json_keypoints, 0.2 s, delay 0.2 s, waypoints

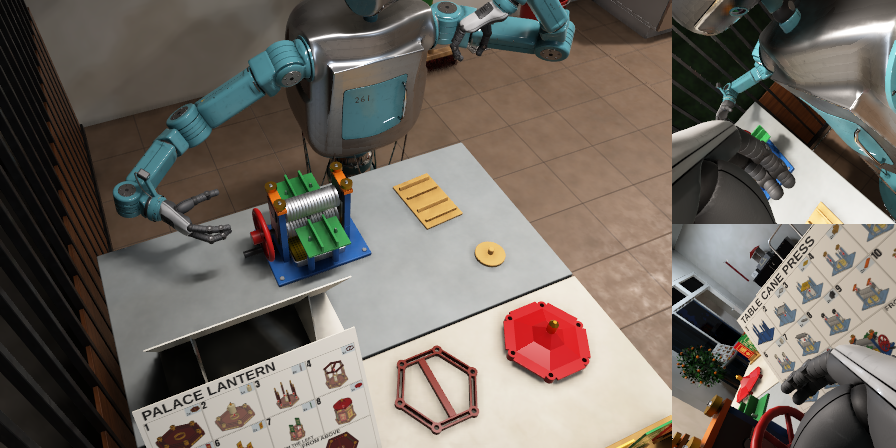R 384 -529 193, 5 100 -2, 98 -5 -21, 89, tips 15 -5 124, 21 99 125, 4 99 125. L 285 192 372, 0 0 -100, 18 98 0, 38, tips 15 -20 124, 21 -74 125, 4 -73 125. Base. Camera 1349 -648 1246, -59 26 -76, 40 91 0
{"right": {"points": [378.7, -648.6, 195.7, 331.0, -526.1, 205.0, 437.3, -531.4, 181.6], "thumb": [15.2, -5.3, 124.4], "index": [21.3, 98.7, 125.1], "middle": [3.6, 98.5, 125.1]}, "left": {"points": [284.7, 192.6, 491.8, 289.8, 221.0, 371.7, 279.5, 163.6, 371.8], "thumb": [14.9, -20.1, 124.1], "index": [20.8, -73.6, 125.2], "middle": [4.2, -73.2, 124.9]}, "base": [0.0, 0.0, 0.000]}

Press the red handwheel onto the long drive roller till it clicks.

{"right": {"points": [327.3, -643.2, 302.6, 278.1, -520.9, 312.6, 386.6, -525.8, 288.8], "thumb": [15.3, -6.7, 124.3], "index": [21.3, 100.1, 124.8], "middle": [3.7, 99.8, 125.0]}, "left": {"points": [286.0, 192.5, 491.2, 290.8, 221.0, 371.1, 279.9, 163.6, 371.3], "thumb": [14.9, -19.6, 124.3], "index": [20.3, -73.2, 125.4], "middle": [4.1, -73.1, 124.9]}, "base": [0.0, -0.1, 0.000]}
